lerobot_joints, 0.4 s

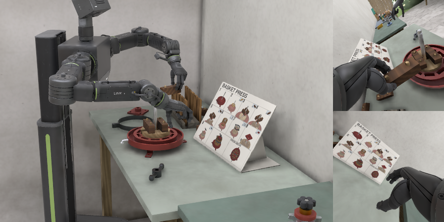R joints 84 90 -89 117 90 -34 4, 491 -330 229, 20 19 -96, 89 38 26, 59, tips 12 4 105, 20 75 105, 6 75 106, -9 34 55, -18 33 50. L joints 98 68 -97 125 95 -51 8, 432 159 234, -10 -8 -99, -64 77 0, 23, tips 13 -22 104, 20 -57 105, 5 -57 105, -9 -35 47, -18 -35 43. Torso joints 699. Base. Camera 625 -2110 847, -10 95 -31, 99 11 1
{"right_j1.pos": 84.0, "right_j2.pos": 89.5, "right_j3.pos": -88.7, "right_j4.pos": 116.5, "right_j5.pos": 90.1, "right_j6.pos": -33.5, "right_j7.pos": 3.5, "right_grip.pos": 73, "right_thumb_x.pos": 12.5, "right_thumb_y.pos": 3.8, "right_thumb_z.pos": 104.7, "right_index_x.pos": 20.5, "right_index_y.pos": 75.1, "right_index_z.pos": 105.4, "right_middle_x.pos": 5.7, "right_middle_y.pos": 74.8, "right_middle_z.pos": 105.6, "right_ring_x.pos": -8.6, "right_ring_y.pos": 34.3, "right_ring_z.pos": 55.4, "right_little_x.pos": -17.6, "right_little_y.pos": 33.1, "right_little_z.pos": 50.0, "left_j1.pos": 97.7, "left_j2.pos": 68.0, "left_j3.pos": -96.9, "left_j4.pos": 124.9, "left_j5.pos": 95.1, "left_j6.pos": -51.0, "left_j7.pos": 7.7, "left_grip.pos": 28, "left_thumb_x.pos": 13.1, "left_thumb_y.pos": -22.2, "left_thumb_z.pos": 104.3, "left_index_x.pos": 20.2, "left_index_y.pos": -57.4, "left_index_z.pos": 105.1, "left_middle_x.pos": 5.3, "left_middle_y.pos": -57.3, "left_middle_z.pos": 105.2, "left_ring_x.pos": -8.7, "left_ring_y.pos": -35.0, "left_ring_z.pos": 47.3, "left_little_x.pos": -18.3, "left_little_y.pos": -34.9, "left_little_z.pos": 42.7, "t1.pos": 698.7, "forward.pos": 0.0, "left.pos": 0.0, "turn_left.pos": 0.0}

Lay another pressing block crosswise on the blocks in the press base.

{"right_j1.pos": 84.0, "right_j2.pos": 89.5, "right_j3.pos": -88.7, "right_j4.pos": 116.5, "right_j5.pos": 90.1, "right_j6.pos": -33.5, "right_j7.pos": 3.5, "right_grip.pos": 73, "right_thumb_x.pos": 12.3, "right_thumb_y.pos": 3.9, "right_thumb_z.pos": 104.7, "right_index_x.pos": 20.4, "right_index_y.pos": 75.0, "right_index_z.pos": 105.4, "right_middle_x.pos": 5.7, "right_middle_y.pos": 75.0, "right_middle_z.pos": 105.6, "right_ring_x.pos": -8.6, "right_ring_y.pos": 34.3, "right_ring_z.pos": 54.7, "right_little_x.pos": -18.1, "right_little_y.pos": 33.2, "right_little_z.pos": 49.5, "left_j1.pos": 91.9, "left_j2.pos": 53.8, "left_j3.pos": -98.8, "left_j4.pos": 131.7, "left_j5.pos": 81.4, "left_j6.pos": -46.1, "left_j7.pos": 20.1, "left_grip.pos": 10, "left_thumb_x.pos": 14.8, "left_thumb_y.pos": -44.7, "left_thumb_z.pos": 96.3, "left_index_x.pos": 18.9, "left_index_y.pos": -47.2, "left_index_z.pos": 102.2, "left_middle_x.pos": 4.4, "left_middle_y.pos": -44.9, "left_middle_z.pos": 101.1, "left_ring_x.pos": -8.8, "left_ring_y.pos": -35.1, "left_ring_z.pos": 47.2, "left_little_x.pos": -18.0, "left_little_y.pos": -34.9, "left_little_z.pos": 42.5, "t1.pos": 698.6, "forward.pos": 0.0, "left.pos": 0.0, "turn_left.pos": 0.0}
